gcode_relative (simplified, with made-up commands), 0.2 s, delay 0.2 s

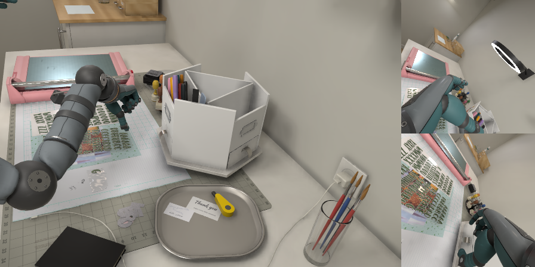R 592 -299 150, 25 -29 -92, 90 42 11, 41, tips 15 8 118, 15 86 118, 6 44 74, -10 40 66, -22 39 59. L 472 -95 472, 56 -82 -16, -81 -57 10, 96, tips 15 12 123, 21 -106 124, 4 -106 125, -13 -107 122, -28 -104 102. Camera -56 -708 619, 80 24 -55, 34 -94 9

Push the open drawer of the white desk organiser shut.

M2
